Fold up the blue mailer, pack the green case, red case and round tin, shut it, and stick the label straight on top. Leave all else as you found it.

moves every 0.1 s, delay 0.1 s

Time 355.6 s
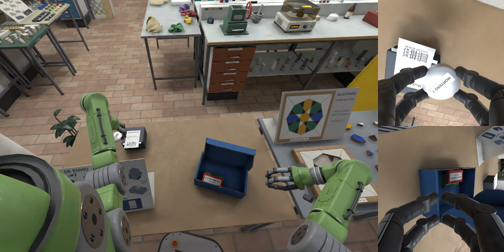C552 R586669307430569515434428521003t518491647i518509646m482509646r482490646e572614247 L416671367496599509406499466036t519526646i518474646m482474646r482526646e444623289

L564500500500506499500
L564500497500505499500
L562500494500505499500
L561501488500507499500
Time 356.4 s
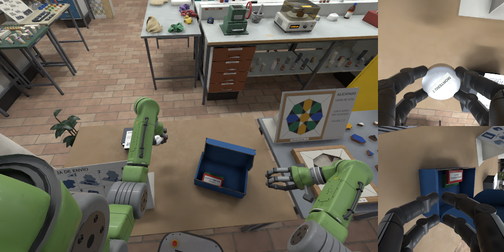C552 R585669307430569515434428521003t518491647i518509646m482509646r482490646e572614247 L467672358497599511401499484036t519526646i518474646m482474646r482526646e459626275

L549503462499512499500
L544503457499514499500e502506472
L540503454499516499500e498506471
L541504456499516499500e497504476
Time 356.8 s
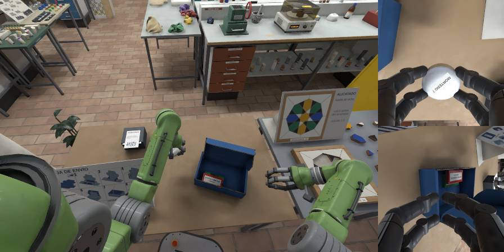C552 R585668308430569515434428521003t518491647i518509646m482509646r482490646e572614247 L487672342499599511400499502036t519526646i518474646m482474646r482526646e459628263

L545504460499515499500e499501484
L551504468499513499500e504500496
L555505475499511499500e511499506
L558508482498508500500t499487496i501521493m501520493r501479493e519499513
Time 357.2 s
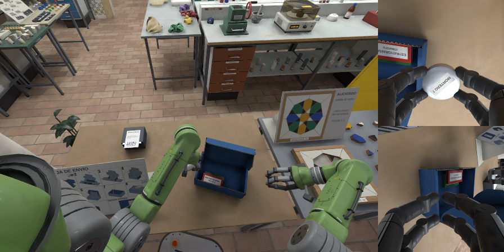C552 R586669308430569515434428521003t518491647i518509646m482509646r482490646e572614248 L507674327502599511403499522036t519526646i518474646m482474646r482526646e461629260

L556511486498506500500i501521493m501520493r501479493e524499516
Re500499500 L549512490497504499500i501520493m501520493r501479493e525500516
L539512494497502499500i501520493m501520493r501479493
L522508497i501520493m501520493r501479493
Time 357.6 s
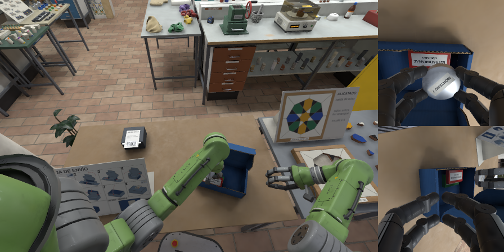C552 R585668308430569515434428521003t518491647i518509646m482509646r482490646e572613247 L528678321501600508405499530036t519526646i518474646m482474646r482526646e471627266

Li501520493m501520493r501479493
L499500499i501520493m501520493r501479493
Li501520493m501520493r501479493
Li501520493m501520493r501479493
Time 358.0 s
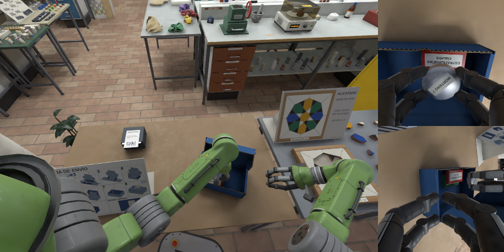C552 R585668307430569515434428521003t518491647i518509646m482509646r482490646e572613247 L532680321502600507405500530036t519526646i518474646m482474646r482526646e472627267

Li501520493m501520493r501479493
L499500500i501520493m501520493r501479493
L498500500i501520493m501520493r501479493
Li501520493m501520493r501479493
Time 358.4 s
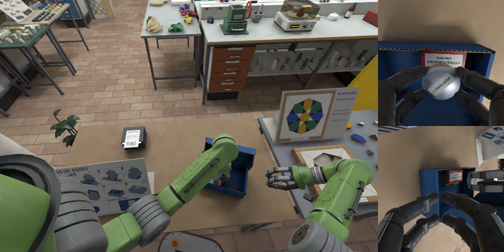C552 R585668308429569515434428521003t518491647i518509646m482509646r482490646e572613247 L532680321502600507405500530036t519526646i518474646m482474646r482526646e472628267

Li501520493m501520493r501479493
Li501520493m501520493r501479493
Li501520493m501520493r501479493
L499508499i501520493m501520493r501479493e500496500
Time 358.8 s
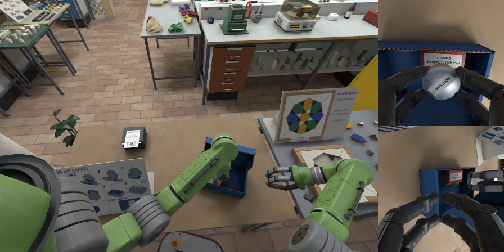C552 R585668308430569515434428521003t518491647i518509646m482509646r482490646e572613248 L532680321502600507405500530036t519526646i518474646m482474646r482526646e472628267

L499523499499501500500i501520493m501520493r501479493
L499532498i501520493m501520493r501479493
L498532498i502520493m501520493r502479493
L499524499500500500500i502520493m502520493r502479493
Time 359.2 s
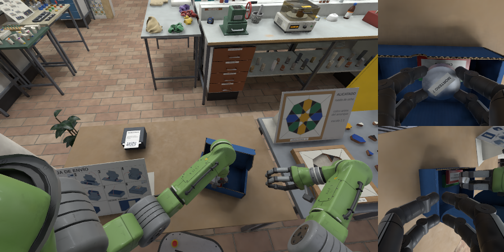C552 R585669308429569516434428521003t518491647i518509646m482509646r482490646e572614248 L532691321502600505405500531036t519526646i518474646m482474646r482526646e472629267

L498515499i502520493m502520493r502479493
L499507499i502520493m502520493r502479493
L499503499i502520493m502520493r502479493
Li502520493m502520493r502479493
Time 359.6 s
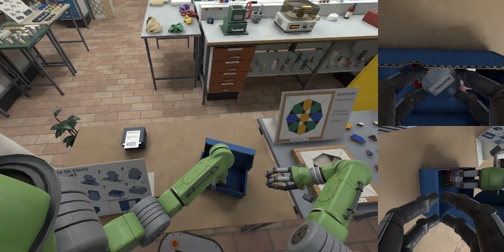C552 R585669308430569515434428521003t518491647i518509646m482509646r482490646e572614248 L532697321501600505405500531036t519526646i518474646m482474646r482526646e472631267

Li502520494m502520493r502479493
Li502520494m502520493r502479493
Lt500493498i501510497m501510497r501489497
L499499500t500501500i500501500m500501500r500499500
Li500499500m500499500r500501500
L499498499t500501500i500499500m500499500r500501500
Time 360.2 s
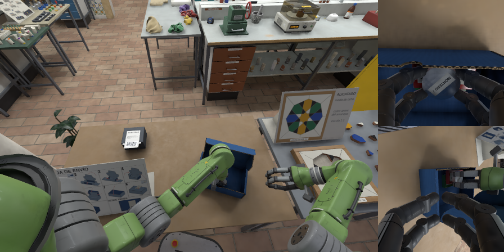C552 R585669308429569515434428521003t518491647i518509646m482509646r482490646e572614248 L532697321501600505405500531039t519528646i518473646m482473646r482528646e472631267

L499494499t500502500i500498500m500498500r500502500
L499488499t500503500i500498500m500498500r500502500
L496478499t500509500i500491500m500491500r500509500
L490466498499498500500t500513500i500486500m500486500r500514500
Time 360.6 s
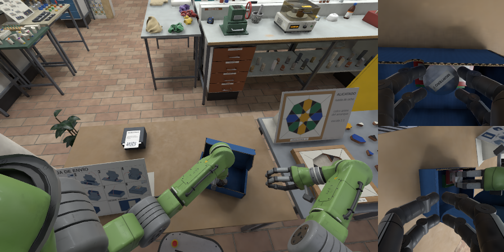C552 R585669308429569515434428521003t518491647i518509646m482509646r482490646e572614247 L531692321502600505405500531047t519532646i518469646m482469646r482531646e471630267

L478461500498495500500t500517500i500482500m500482500r500518500
L465461504497490499500t500518500i500481500m500481500r500518500
L453466509497483498500t500518500i500481500m500481500r500519500
Re500499500 L446472514497476495500t500519500i500481500m500481500r500518500e479494490
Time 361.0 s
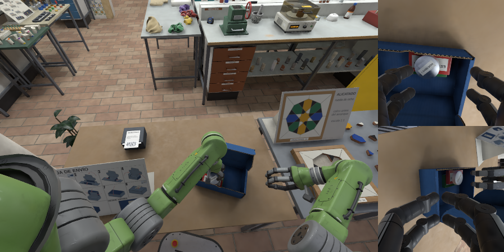C552 R585669308429569515434428521003t518491647i518509646m482509646r482490646e572614248 L518676323503600503401503517091t519554646i518447647m482447646r482553647e465625264

R495503504 L446478517498471494500r500513500
R489510512501502499500 L453481519498468495500
R483518519502503498500 L464483522498465498500
R479524522503504498500 L478484524498463501500t500499500m500499500
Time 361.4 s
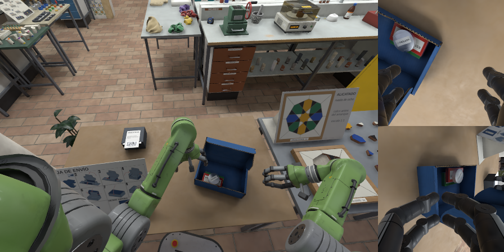C552 R582673313431570518434428522003t518491647i518509646m482509646r482490646e571618248 L500668331510599503405510471117t519567646i518434647m482434646r482566647e460622262

R480526520503503498500 L489485525497463503500
R482526515502502498500 L494485526497464505500
R487520509 L499486524497464505500
R493509504 L507487521497464504500
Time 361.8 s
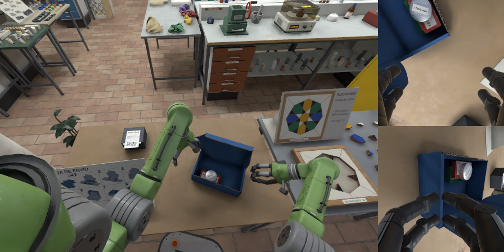C552 R575684319432571521433429522003t518491647i518509646m482509646r482490646e568624249 L497662342503600502433503426116t519566646i518434647m482434647r482566647e464615272

R498501500 L515489515498467502500
L521491508500472501500
L519494503500480500500
L510497500i500499500
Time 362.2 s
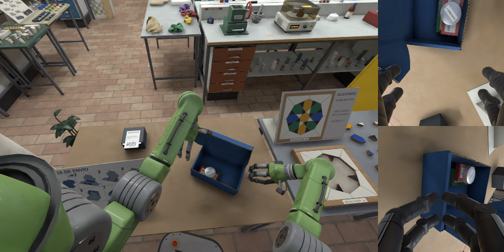C552 R574684319433571521433429522003t518491647i518509646m482509646r482490646e567624248 L504658346500600500467500405115t519566646i518435647m482434647r482566647e469608279

hold
L499500499501500500500
Li500499500
hold
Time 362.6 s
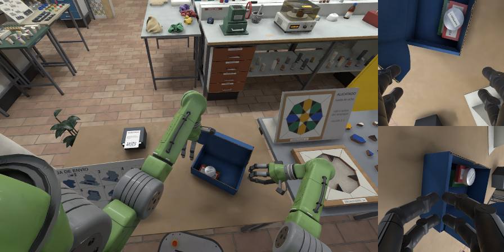C552 R574684320433571521433429522003t518491647i518509646m482509646r482490646e568624248 L505658346500600500469500405116t519566646i518434647m482434647r482566647e469608279

hold
R495500500492504497500 L497492499
R491500500486508495500 L495485498
R489500499488509496500 L494482500
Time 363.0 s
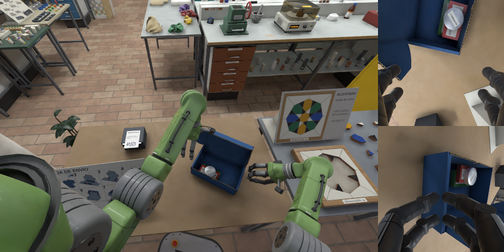C552 R573685320436575518432434533003t518491647i518509646m482509646r482490646e566624248 L504655346500600501469500405116t519566646i518434647m482434647r482566647e469607279

R489501498495509498500 L494485504500501500500
R490501497507509501500 L498492519500505500500
R491502496516508504500 L504499532500510500500
R495501498513505503500 L510505537500513500500
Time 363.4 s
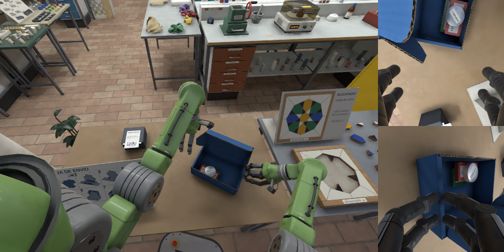C552 R569685319438573530437432537003t518491647i518509646m482509646r482490646e561626241 L504652354500600500462500407116t519566646i518434647m482434647r482566647e472604286

L514508534500513500500
L510506521501509500500
R499500499
L500499498
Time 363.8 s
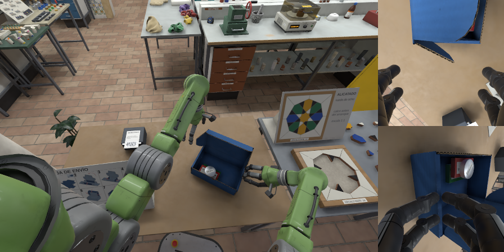C552 R568686319438571534438430535003t518491647i518509646m482509646r482490646e559627238 L508654363499600499451499413116t519566646i518434647m482434647r482566647e475603293

R498498497501500500500
hold
hold
hold
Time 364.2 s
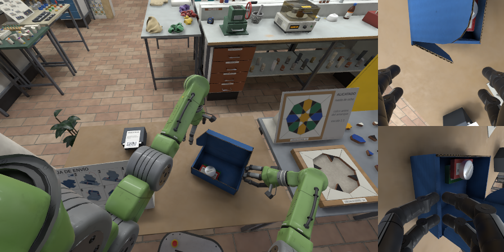C552 R569685319438571535438429534003t518491647i518509646m482509646r482490646e559627239 L508654363500600500451500413116t519566646i518434647m482434647r482566647e475604294

hold
R500499500
hold
hold
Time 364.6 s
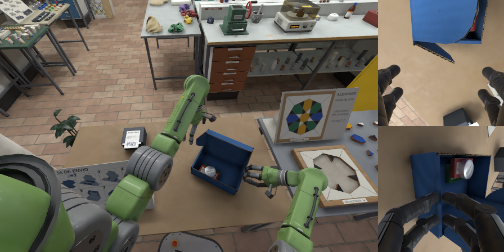C552 R569685319438571535438429535003t518491647i518509646m482509646r482490646e559627239 L508654363500600500451500413116t519566646i518434647m482434647r482566647e475604294

hold
hold
hold
R498502501 L498500501498500496500t500494500i500505500m500506500r500495500
R498505501 L496501503497500492500t500488500i500511500m500511500r500489500
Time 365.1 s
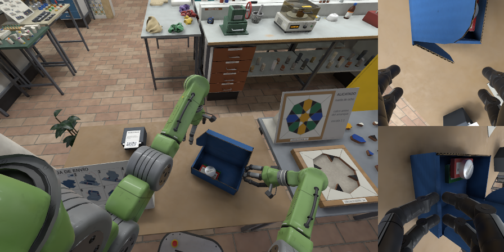C552 R569685319438571535438429535003t518491647i518509646m482509646r482490646e559627239 L508654363500600500451500413116t519566646i518434647m482434647r482566647e475604294

R498507501 L494502504496499491500t500489500i500511500m500512500r500489500
R498507499 L494502504496499491500t500492500i500511500m500512500r500489500
R499507499 L494502504495500489500t500496500i500511500m500512500r500489500
R500506499 L493502505495500488500t500496500i500511500m500512500r500489500
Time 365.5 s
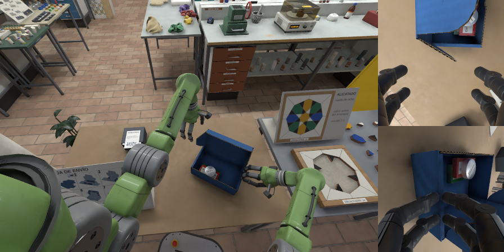C552 R568688320438571535438429534003t518491647i518509646m482509646r482490646e560628239 L507655365513599494452501412090t519553646i518447647m482449647r482552647e471603297

R500504499 L493503506495500487500t500495500i500511500m500512500r500489500
L493504505494500486500t500492500i500512500m500512500r500488500
Rm500499500 L495505506494499486500t500491500i500512500m500512500r500488500
Ri500498500 L496507506494499486500t500491500i500511500m500505500r500489500
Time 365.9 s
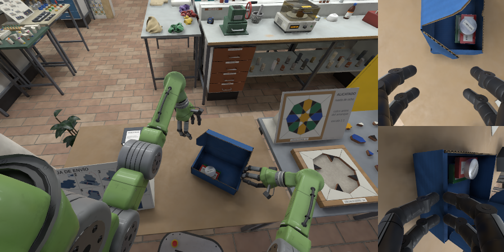C552 R569689320438571535438429534004t518491647i518511647m482511647r482490646e560628240 L505656367529595487452503412072t519547646i518459647m482461647r482541647e468603301

Rm500498500 L497507506494499486500t500491500i500505500m500505500r500495500
Ri500497500 L498507506494499485500t500489500i500504500r500496500
L499508506495499485500t500497500i500507499m500508499r500493499
Rm500497499 L501509505495498486500t500499500i500502500m500501500r500499500
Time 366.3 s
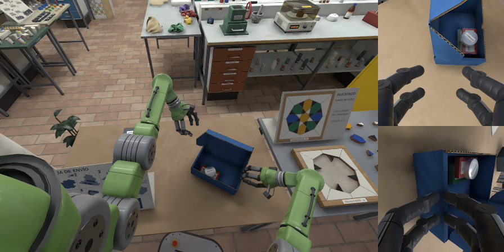C552 R569689320438571535438429534004t518491647i518511647m482511647r482490646e560628240 L505660370551583477454504411049t519534646i518469647m482469647r482531647e462603308

Ri500497499 L504509504495498487500t500499500i500501500m500501500r500499500
Ri500496499m500497499 L507509503496498488500t500492499i500507498m500507498r500493498
L508510503496498488500t500498500i500498500m500499500r500501500
Rm500497499 L509510502496498488500t500498500i500497500
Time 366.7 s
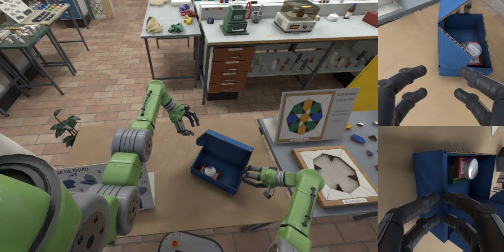C552 R569689320438570535438429534004t518491647i518510647m482510647r482490646e560628240 L507663372566571473457506410039t519530646i518475646m482475645r482525646e460604314

Ri500496499 L510507501497499490500r500505501
Rm500496499 L510506500498499493500
L511505500498499494500
L512505498498499494500
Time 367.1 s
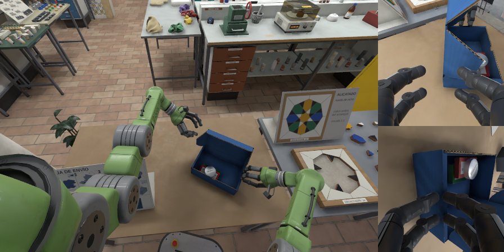C552 R569689320438570535438429534003t518491647i518510647m482510647r482490646e560628240 L512667372575560471459506409043t519530646i518470646m482471646r482529647e460605318

Ri500496498 L510503493499499496500
L509502487
L507501484499501500500
Ri500496498m500496498 L507500483498503501500
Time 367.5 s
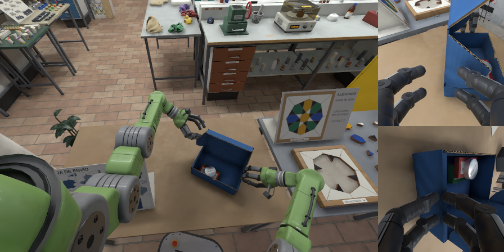C552 R569689320438570535438429534003t518491647i518510647m482510647r482490646e560628239 L516668369578556470460507409043t519529646i518470646m482471646r482530647e461608314

Ri500496499 L509500485498504501500
L512501485498504501500t500501501
L517499486498503501500
L519497488
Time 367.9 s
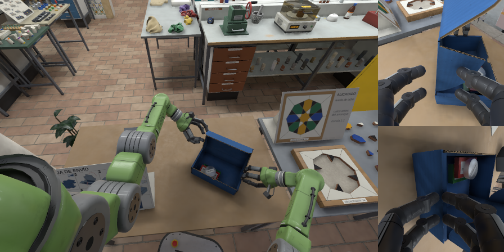C552 R569689320438570535438429534003t518491647i518509646m482509646r482490646e560628240 L519668364575556466456504410043t519529646i518470646m482471646r482530647e463608313

L513497492t499501500
Rm500497499
L501500499
hold
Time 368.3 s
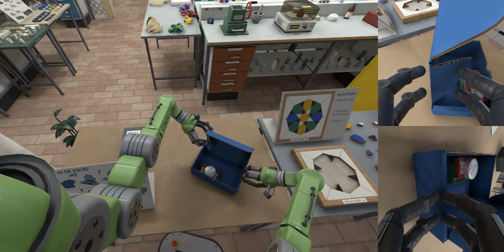C552 R569689320438570535438429534003t518491647i518509646m482509646r482490646e560628240 L524668360574556464455503411044t518530647i518470646m482471646r482530647e465608310

L501500499t501500500i500502500m500502500r500497500
L505499497i500504500m500504500r500495500
L509499495i500504500m500504500r500495500e503505495
Rm500497500e500501500 L511499495i500504500m500504500r500495500e504508495
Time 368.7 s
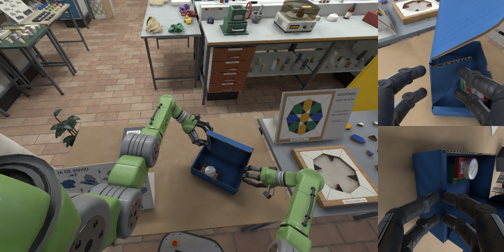C552 R569689320438570535438429534003t518491647i518509646m482509646r482490646e560628240 L526667360575556464455503411042t518531647i518472646m482473646r482527647e466609309

Re500499500 L510500496i500504500m500504500r500495500e504508496
Re500498500 L510500497i500504500m500504500r500495500e504506498
Re500498500 L509500498i500504500m500504500r500495500e504506498
Rm500497499 L508499499i500504500m500504500r500495500
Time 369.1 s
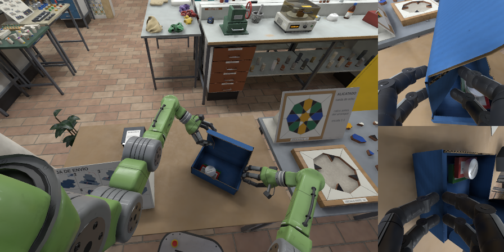C552 R569688320438570535438429534003t518491647i518509647m482509647r482490646e560627240 L530667358574556464455503411038t519531647i518477646m482478646r482521647e468611308

L507499499i500504500m500504500r500495500
L506499500i500504500m500504500r500495500
L505500500i500504500m500504500r500499500
L504500501i500504500m500504500r500501500
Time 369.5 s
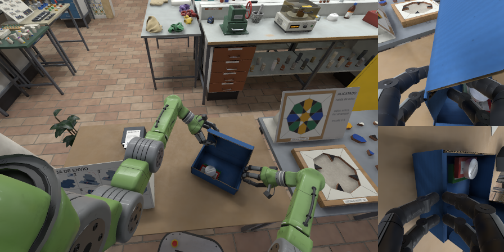C552 R569688320438570535438429534003t518491647i518509647m482509647r482490646e560627240 L533666358575556464455503411033t519531647i518482646m482482646r482516647e469611309

L503500501i500504500m500499500r500501500
L503500501i500504500
Li500504500m500498500
L501499500i500504500
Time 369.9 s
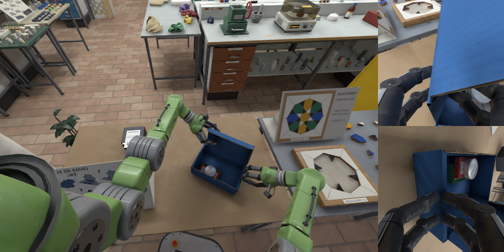C552 R569688320438570535438429534003t518491647i518509647m482509647r482490646e560627240 L534667359575556464455503411029t519531647i518486646m482482646r482518647e469611309

Lt500499500i500500501
Lt500495499i500505498m500505498r500493498
Lt500492498i500510496m500510497r500488496
Lt500491497i500513494m500513495r500485494
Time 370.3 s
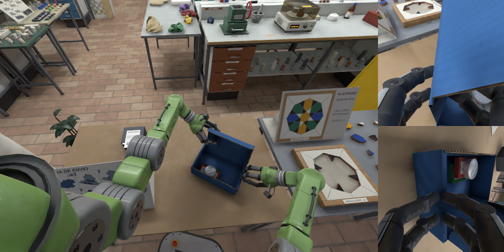C552 R569688320438570535438429534003t518491647i518509647m482509647r482490646e560627240 L534667359575556464455503411022t519526646i518489646m482486645r482516646e469611309

Lt500494498m500509497r500487495
Lt500494499i500510496m500508498r500488496
hold
Lt500498500m500506498
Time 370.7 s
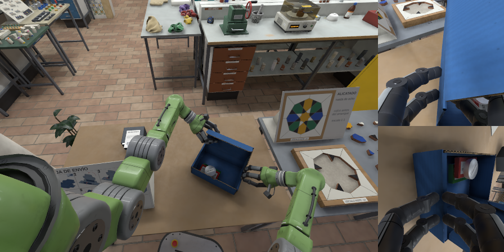C552 R569688320438570535438429534003t518491647i518509647m482509647r482490646e560627240 L534667359575556464455503411008t519519644i518495644m482492644r482512645e469611309

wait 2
Li500504498m500503499r500494498
Li500499500m500500501r500499500
Rm500498498 Lt500501500m500499500r500501500
Lt500502500i500498500m500498500r500502500
Lt500503500m500498499r500502499
Ri500495498 L500500499t500503500i500498500m500497500r500502500
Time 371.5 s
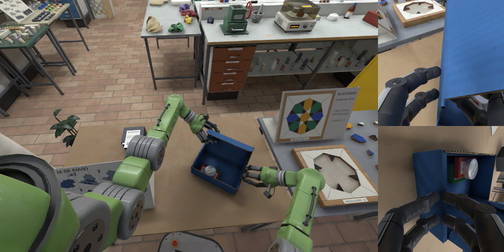C552 R569688320438570535438429534003t518491647i518510647m482509645r482490646e560627240 L534666359575556464455503411013t519521644i518492645m482490644r482515646e469611309

Rm500499500 Lt500511501i500485501m500486501r500514500
Lt500520502i500471501m500479502r500522500
Rm500499501 Lt500527501i500470501m500476502r500525500
Lt500530499i500475500m500477501r500520500
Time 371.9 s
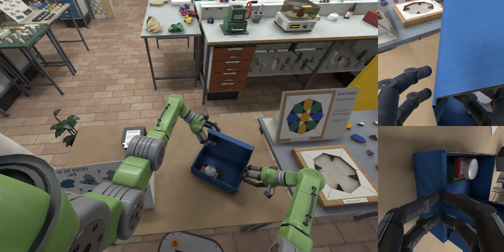C552 R569688320438570535438429534003t518491647i518509646m482508645r482490646e560627240 L534667359575556464455503411058t519542646i518468646m482471646r482534646e469611309

Lt500529496i500481500m500479500r500517500
Rm500499501 Lt500519498i500483500m500480500r500518500
Lt500509501i500482500m500480500r500522499
Lt500503503i500483500m500482500r500524498
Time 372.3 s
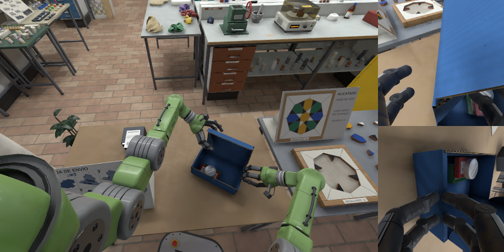C552 R569688320438570535438429534002t518491647i518509646m482509647r482490646e560627240 L534667359575556464455503411109t519570644i518445647m482445647r482558646e469611309

Ri500496499m500499500 Li500489500r500516499
Lt500499501r500503500
Lt500496501r500495502
Rm500499500 Lt500496500
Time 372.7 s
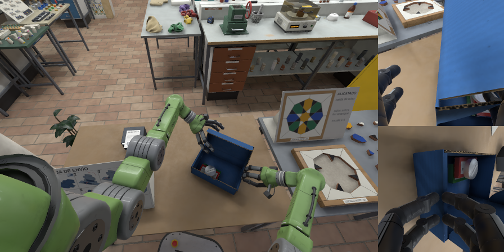C552 R569688320438570535438429534002t518491647i518509646m482509647r482490646e560627240 L534667359575556464455503411120t519570647i518434647m482434647r482571645e469611309

Rm500499500 Lr500495501
Rm500500501 L499500499r500495501
Rm500501500 L497500499
Rm500501500 L495499500
